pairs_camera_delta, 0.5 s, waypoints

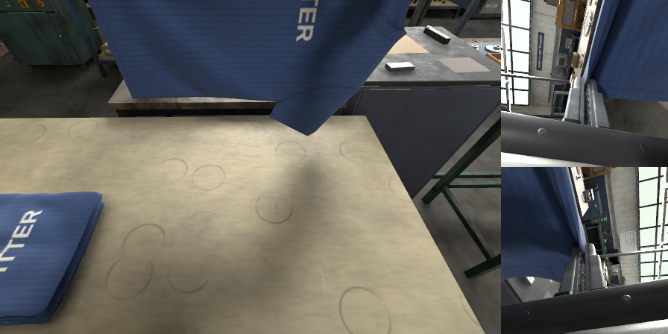R 305 -425 394, 0 -62 78, 0 -78 -62, 4. L -325 -421 393, 0 -62 78, 0 78 62, 3. Base. Head 0 49. Camera 1343, 0 -66 -75

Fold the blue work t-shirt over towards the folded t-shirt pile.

R: position x=+2 y=+6 z=-1 rotation rx=-0.6 ry=+0.2 rz=+0.1 grip=-2 | L: position x=+1 y=+6 z=-1 rotation rx=-0.3 ry=+0.2 rz=-0.4 grip=-2 | base forward=+0 left=+0 turn_left=+0.0
